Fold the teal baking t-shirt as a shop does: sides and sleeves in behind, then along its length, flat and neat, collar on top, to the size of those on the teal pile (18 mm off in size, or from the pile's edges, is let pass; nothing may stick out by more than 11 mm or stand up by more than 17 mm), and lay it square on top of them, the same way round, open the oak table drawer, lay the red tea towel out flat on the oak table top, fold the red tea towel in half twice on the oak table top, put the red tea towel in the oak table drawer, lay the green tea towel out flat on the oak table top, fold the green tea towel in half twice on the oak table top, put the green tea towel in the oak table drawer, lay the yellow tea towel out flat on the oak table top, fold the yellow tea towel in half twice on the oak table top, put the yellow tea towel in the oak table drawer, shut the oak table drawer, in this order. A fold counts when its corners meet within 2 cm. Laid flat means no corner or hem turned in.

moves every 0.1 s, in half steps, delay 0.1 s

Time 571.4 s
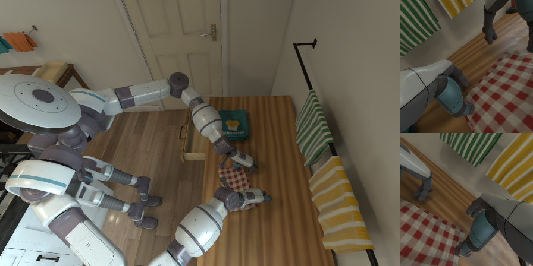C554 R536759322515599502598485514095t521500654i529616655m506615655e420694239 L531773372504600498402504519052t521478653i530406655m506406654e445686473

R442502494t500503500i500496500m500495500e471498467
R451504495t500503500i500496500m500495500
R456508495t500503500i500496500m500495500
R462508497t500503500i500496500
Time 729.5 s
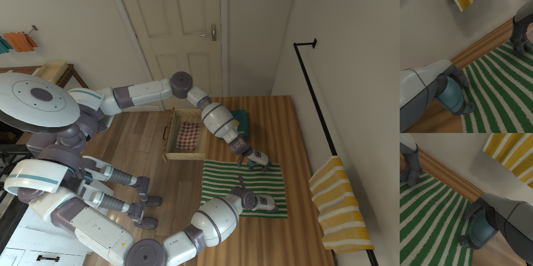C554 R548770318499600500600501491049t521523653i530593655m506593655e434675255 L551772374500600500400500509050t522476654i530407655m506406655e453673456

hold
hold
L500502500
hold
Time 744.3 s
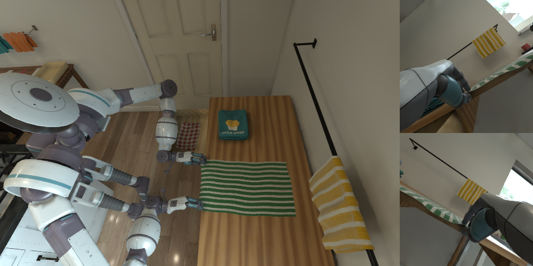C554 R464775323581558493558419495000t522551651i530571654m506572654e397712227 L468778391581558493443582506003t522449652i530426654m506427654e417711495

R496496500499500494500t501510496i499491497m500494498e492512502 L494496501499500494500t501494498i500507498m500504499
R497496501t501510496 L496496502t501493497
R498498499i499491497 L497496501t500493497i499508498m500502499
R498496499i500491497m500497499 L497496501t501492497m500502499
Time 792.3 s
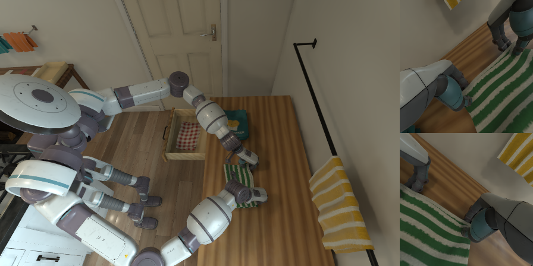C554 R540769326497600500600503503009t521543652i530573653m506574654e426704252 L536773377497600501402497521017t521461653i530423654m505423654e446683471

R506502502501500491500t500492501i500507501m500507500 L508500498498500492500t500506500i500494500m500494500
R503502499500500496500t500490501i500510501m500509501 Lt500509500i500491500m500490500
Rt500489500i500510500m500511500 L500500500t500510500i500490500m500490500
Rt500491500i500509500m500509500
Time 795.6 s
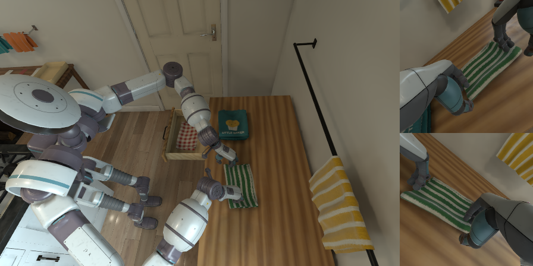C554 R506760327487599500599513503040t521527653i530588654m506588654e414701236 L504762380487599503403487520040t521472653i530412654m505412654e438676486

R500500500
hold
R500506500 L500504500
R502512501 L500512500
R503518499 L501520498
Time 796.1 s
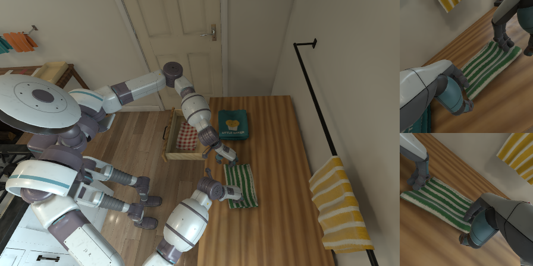C554 R506760327487599500599513503040t521527653i530588654m506588654e415701236 L504763380486599503403486521040t521472653i530412654m505412654e438676486

R504522498 L503522499
R503526499 L503522499501500503500
R503524499499500502500 L500522500e504504493
R503522499 L500522500
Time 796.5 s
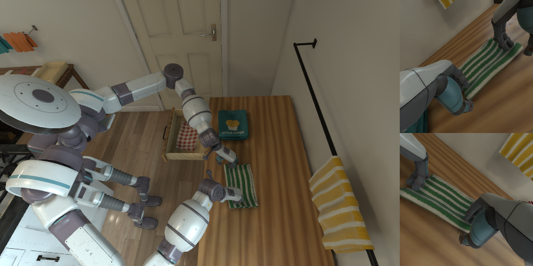C554 R507765327486599500599514503040t521527653i530588654m506588654e414703237 L504767380486599503403485521040t521472653i530412654m505412654e438679485

R503520499i500501500m500501500 L500520500t500501500
R503514499502500501500 L500514500
R501508498 L500510500
R500504500
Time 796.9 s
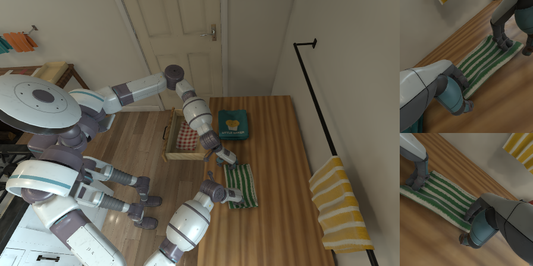C554 R507769327485599500599515503041t521527653i530588655m506589654e414705238 L504771380485599503403485521041t521473653i530412654m505412654e439680484

L500502500
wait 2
Li499499501
hold
L500502500
R500502500 Li500499500
Ri501500500 L500504500
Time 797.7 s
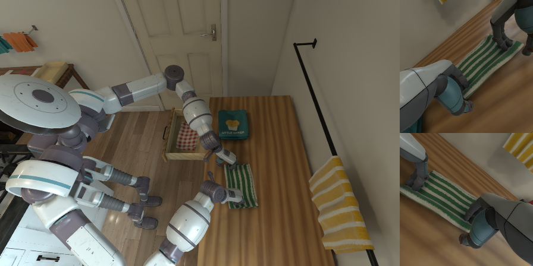C554 R507769327485599500599515503041t521527653i530588654m506589654e414705238 L504772380485599503403485521041t521473653i529412655m505412654e439680484

R498504499
R493504500 L494504501
R483502501 L484502502
R470502502 L475502503
R463500502 L467502503
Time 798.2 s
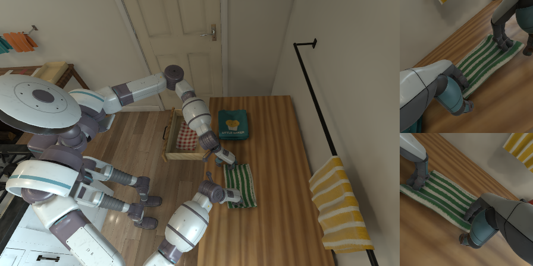C554 R505770327486599500599514503041t521527653i530589654m506589654e413706237 L502772380486599503403485521041t521473653i529411655m505412654e438681485

R456500505 L463502502i501500500
R452500505i499500501 L460500503
R450498504 L457500503
R450498504 L457500503
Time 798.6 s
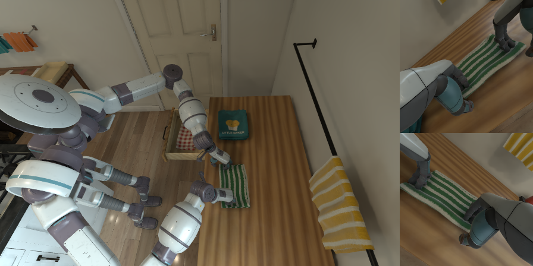C554 R495769328486599500599514502041t521527653i530589655m506589654e409707233 L494772381486599503403485520041t521473653i530411655m505412654e436681488

R449498505i500499500 L457500503
R450498504i500499499 L457500503
R452498505 L457502503i499501500
R452500505 L459502505
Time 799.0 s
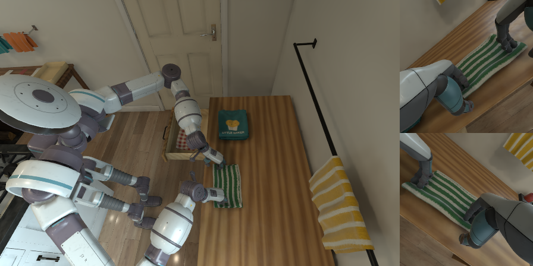C554 R484769329486599500599514503041t521527653i530588655m506589654e405708230 L485771382486599503403485521041t521473653i530411655m505412654e433683492

R453504503 L462504504
R458504502 L467506503
R469502504 L473506502
R479504503 L480506501
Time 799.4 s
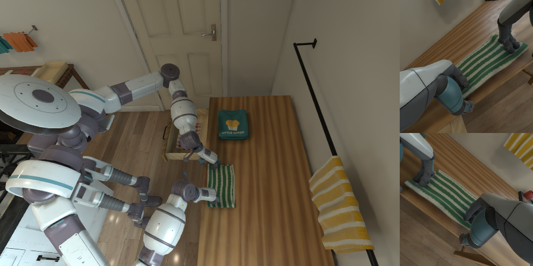C554 R475769330486599500599514503041t521527653i530588654m506589654e401709227 L477772382486599503403486521041t521473653i529411655m505412654e430684495

R488504500 L489506502i500501499
Lm501499500
hold
Ri500501500 Li501501500
R500500500498500499500t500501500i501500500m500499500 Li501500500
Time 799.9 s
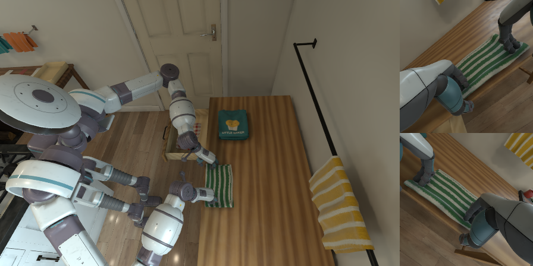C554 R473770330486599500599514503041t521527653i530588654m506589654e400710226 L475772383486599503403486521041t521473653i529412654m506412654e429685496

R497502498500500493500t501503500i500498500 L498504503499500494500i500500501
R495504497501498484500t500501500i500499500 L494504506498500484500
R492508497501498477500t500502500i500499500 L492508505496500476500t501498500m499500500
R491508499500500471500t500499500 L492512505496500473500t501500500
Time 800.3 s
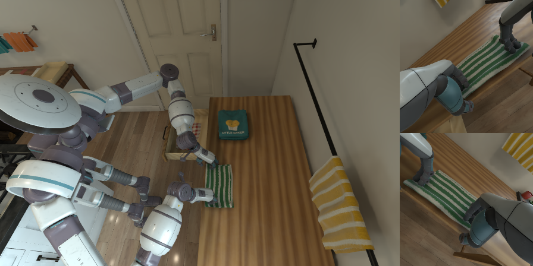C554 R472770329494600500600506503038t521529653i530587654m506588654e396711224 L475772383494600502402493521041t521473653i530412655m506411654e426687498

R491510499502500468500e465518484 L493512503495500471500e479526515
R491512499502500468500i500501500e464518486 L493514503493500470500t500501500i500499500m500499500e477528514
R491512499502500468500t500499500e462524490 L493514503493500470500e474534514
R490512501501500465500t500498500i499502500m500502500e460528491 L493514503494500468500t500502500i500497500m500498500e474538512
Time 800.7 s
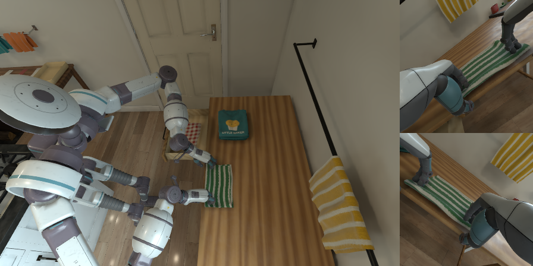C554 R471772329516599500599484503039t521528653i530588654m506588654e388716221 L474774383515599497403515521041t522473653i530412655m506411654e421693501

R493514500501500465500i499502500 L493516503494500468500e475540510
R492514502502500468500t500498500i500503500m499502500 L493516503493500470500t500502500i500497500m500498500e474540507
R493514500502500471500t500498500i500503500m500502500 L493516503493500470500i500497500e475540505
R493512500502500471500t500501500i500499500m500499500 L494514501494500472500t500499500i500501500m500501500
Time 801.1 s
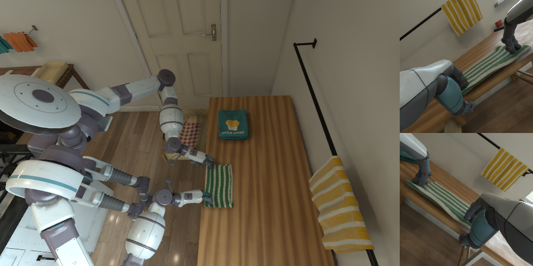C554 R471774329537593501593463503043t521527653i529590654m506590654e382720221 L473776384534594493409535520045t522474653i530409655m506410654e417699503

R493510500501500477500t501504500i500497500 L494510501495500478500t500496500i500503500m500501500
R493506500500500486500t500501500i500499500m500499500 L494506501497500486500t500499500i500501500
R494504501500500488500t500502500i500497500m500497500 L494506501498500489500t500498500i500504500m500503500
R494504501502500489500t500502500m500499500 L493506500498500489500t500498500i500503500m500501500
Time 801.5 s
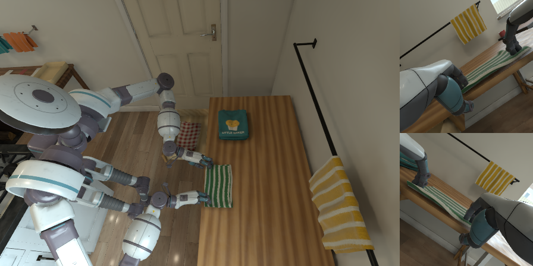C554 R470775329552586501585448503041t521529653i530590655m506590654e377725221 L472777384549587490415550519043t522472653i530409655m506410654e413705503

R492504502500500488500t501508498i500494499m500497499 L493504500498500489500t500492499i500506499m500502500
R493504500500500488500t500501500i500498500m500498500 L493504500498500489500t500499500i500503499m500502500
R494504501500500488500t500502500i500495500m500496500 L493504500497500486500t500498500i500505500m500504500
R493504500501500487500m500496500 L493504500498500484500t500499501m500504501e496514495
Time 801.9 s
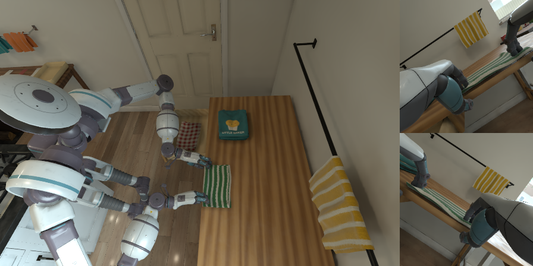C554 R469775329560580502580440503034t522532652i530587654m506587654e373728221 L471777384557581488420558517036t522468653i530412654m506413654e411709503

R492504502501500484500t500502500i500495500m500496500 L493504500498500484500m500504500
R493504500501500484500t499500500i500498500m500500501 L493504500496500483500t500497500i500506500m500505500
R493504500499502483500t500506499i500495499m500499500e490514505 L492506502496500483500i500503500m500501500
R493504500500502481500t500501501i500496500m500498500 L492506502497500482500t500493498i500505498m500502499
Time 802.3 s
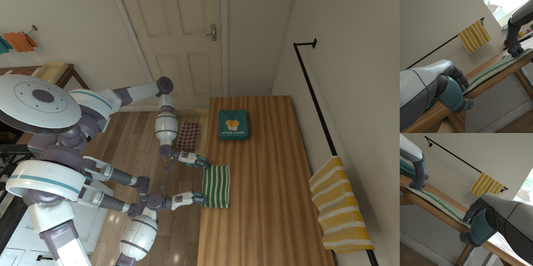C554 R467775330567574502574433503031t522533653i530584655m506584654e370730221 L470777384565575486427566516030t522467653i530415655m506417654e410712503

R492504502501500479500t500502501i500495500m500495500 L493504500496500481500t500498500i500504500m500503500
R492506502501500479500t500502501i500496500m500495500 L491506499495500478500t500501500i500502500m500501500
R493506500501500477500t500504500m500495500 L491506499495500475500t500497499i499505499m500502499
R493506500500500478500t500506499i500495499m500498499e494516510 L493506500495500478500t500500501i500502500m500502500e499524487
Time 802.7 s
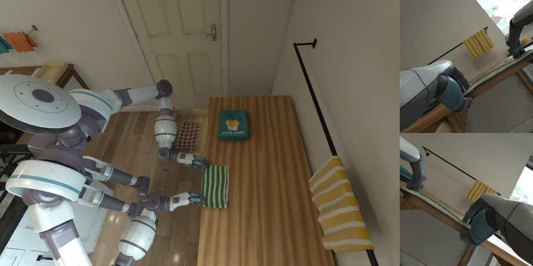C554 R466775330577563502563423502024t521536654i530580655m506580655e367734223 L468777384575564484437576514024t522464653i530419655m506420654e407717502

R496504502500500486500t500501500i500498500m500499500 L497504501497500486500t500501500i500501500m500500501
Rm500499500 Lt500495499i500505499m500502500
R501502498t500499500 Lt499500500i500501500m500501500
Lt500499500i500502500
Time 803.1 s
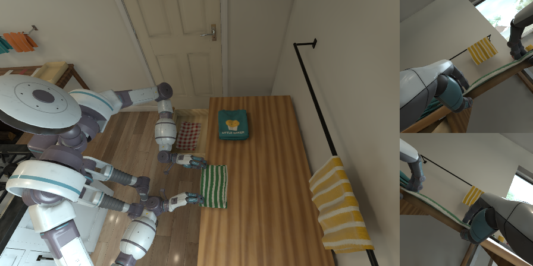C554 R465776330584555502555416502019t522539653i530578655m506578654e366736224 L468778384581556482446583512019t522461652i530422654m506421654e407720500

Rt500502500i500497500m500498500 Lt500503501i500500501
R500498500501500498500t500504500i500495500m500495500 L498498499499500497500t500498501i500504500m500504500
R499494502500500496500t500503499i500496499m500498499 L497496501499500494500i500506500m500505500
R496494502501500491500t500501500m500498500 L496496500498500492500t500496500i500507499m500505500
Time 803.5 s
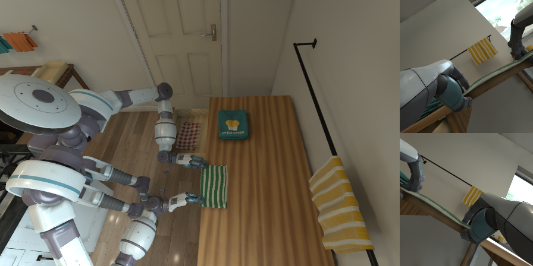C554 R465775330584554503554416502016t522540653i530576655m506577655e366736224 L467777384582555482446584512020t522462653i530422655m506422654e407720500

R494496501501500491500t500504500i500495500m500496500 L496496500498500492500t500495500i500507500m500505500
R496496500m500495500 L496496500499500494500t500495500i500507500m500505500
R498494499499500497500t500505500i500495500m500494500 L497494501t500495500i500507500m500505500
R497496501499500497500t499506499i500493499m500494499 L497496501499500497500t500495500i500509499m500505500
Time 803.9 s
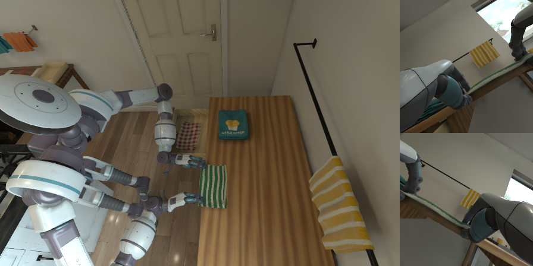C554 R464774330587550503550413502010t522542654i530572655m506573655e365737224 L467776383584550482451586511008t522457654i530428656m506429655e406721499

R497498501499500497500t499506500i500493500m500494500 L497498501t500494500i500510499m500505500
R497494501i500494500m500494500 L497496501t500493499i499505498m500506499
R498490499t499506500i500492499m500494500 L497492501t500497499i499504498m500506500
Rt499503499m500492499 Lt500491498i499510497m500503499
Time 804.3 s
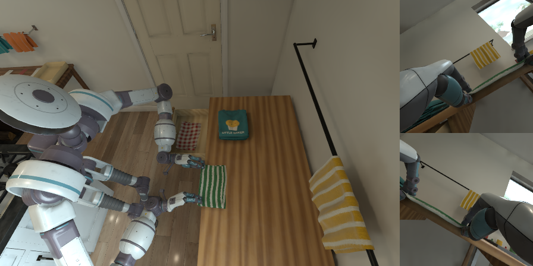C554 R464773330587549503548413502002t522545655i530567656m506567656e365737224 L466775384585549482452587511003t521457655i530433656m505434655e406721500

R500498500t500512497i500490497m500495498 L500498500t501483495i500513496m501504498
Rt501521493i499487495m501492496 Lt502475492i499517494m501505496
Rt501528491i499484494m501492495 Lt502474491i499518493m501507496
hold
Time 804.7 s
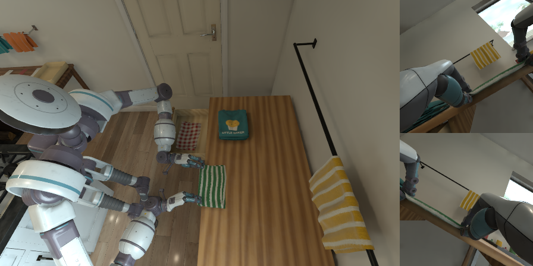C554 R464772330587548503548413502000t522544655i530564656m505565656e365737224 L466774384585549482452587511001t522456655i531434656m506435655e406721500

Rt501526491
hold
hold
R503494499500500507500 L501494498503500507500
R503484499500500514500 L503486499503500514500e506480509
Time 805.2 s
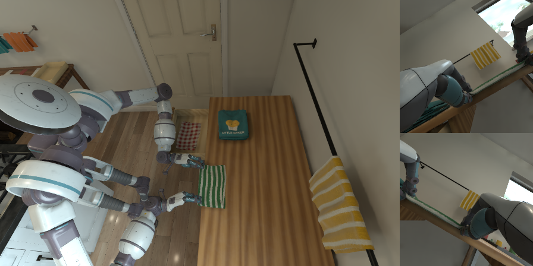C554 R464772330587549503549413502000t523545655i531564656m506565656e365736224 L466774384585550482452587511000t522455654i533434656m506436655e406721500

R504472500499500521500 L504476500504500519500e507468514
R505466503498500525500 L506470499505500525500e506464516
R505464503499500528500 L506466499506500528500e508460517
R504464500499500528500 L504468498506500528500e509460515
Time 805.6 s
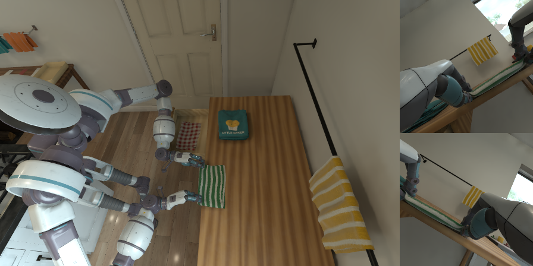C554 R464767331580560502560420503000t523545655i531564656m506565656e367733222 L467770383578561484441580513000t522455654i533434656m506436655e407715503

R504464500499500528500 L506466499506500528500e510460514
R504464500499500528500 L506464499506500528500e514458511
R506466502499500528500 L506466499506500528500e515458510
R507466500499500528500 L506466499506500528500e515458507
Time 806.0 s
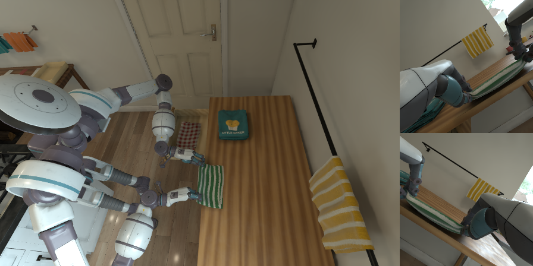C554 R465761331566575502575434503000t523545655i531564655m506565655e372726219 L467764383564576487426565516000t522455654i533434656m506436655e410707506

R507466500499500528500 L506466499506500528500e518456505
R504466500499500528500 L504466498506500528500e521456501
R506466502499500528500 L507464497506500528500e522454500
R507464500499500528500 L507464497506500528500e522454500
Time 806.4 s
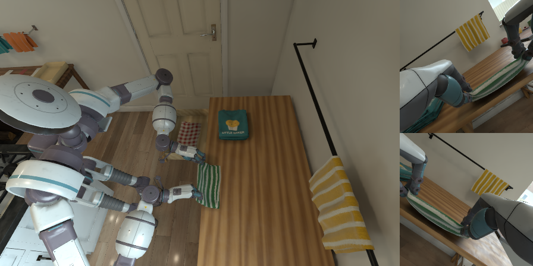C554 R465754331549587501587451503000t523545655i531564655m506565655e379720219 L468757383547587491415548519000t522455654i533434656m506436655e413698506

R507464500499500528500 L507464500506500528500e521454497
R507462500499500528500 L507462500506500528500e522452495
R509460501499500528500 L508458498506500528500e523452494
R509460501498500529500 L507458497505500529500e523454491
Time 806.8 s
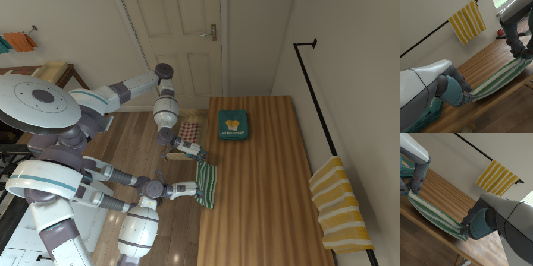C554 R466747331531595501595469503000t523545655i531564655m506565655e388712219 L468750383529595494407530520000t522455654i533434656m506436655e418688506

R510458499498500529500 L507456497506500528500e523454491
R507456500499500528500 L508456498506500528500e522454488
R507460500500500526500 L507460500505500525500e519458489
R507464500500500522500 L506464499505500522500
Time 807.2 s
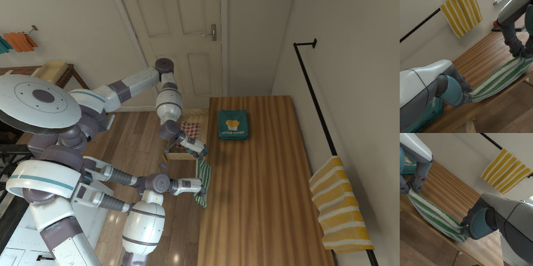C554 R467737331508600500600492503000t523544655i531564655m506565655e398703222 L469740383507600499403507521000t522455654i533435656m506436655e423676503

R504474500499500516500 L504472498504500517500
R504478500498500511500 L504480498502500511500
R503490499498500506500 L503490499
L502496501
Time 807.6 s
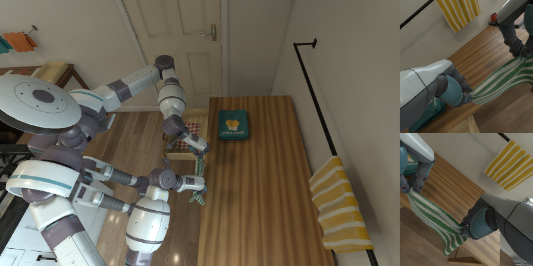C554 R467732331497600500600503504000t523544655i531564655m506565655e402701224 L470735382497600501402496521000t522455654i533435656m506436655e425673502

hold
hold
hold
hold
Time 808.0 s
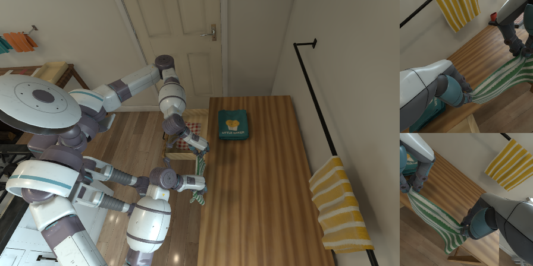C554 R467731331497600499600503503000t523544655i531564655m506565655e402701224 L470734382496600501402496521000t522455654i533435656m506436655e426673502

hold
hold
hold
hold
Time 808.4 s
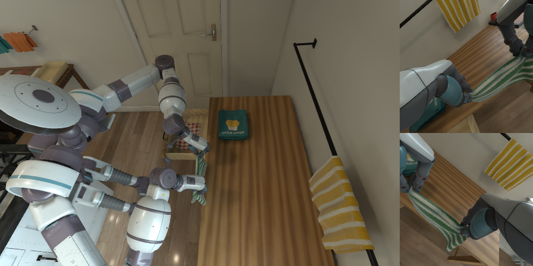C554 R467731331497600499600503503000t523544655i531564655m506565655e402701224 L470735382496600501402496521000t522455654i533435656m506436655e426673502

B500501500
B499504500
B499508500
B498511500
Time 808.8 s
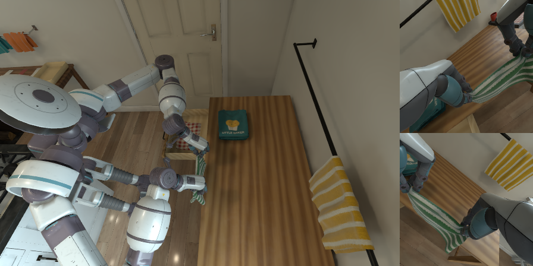C554 R467731331497600500600503504000t523544655i531564655m506565655e402701225 L470735383496600501402496521000t522455654i533435656m506436655e426673502

B497514500
L499500502 B497518500
B496521500
B496524501
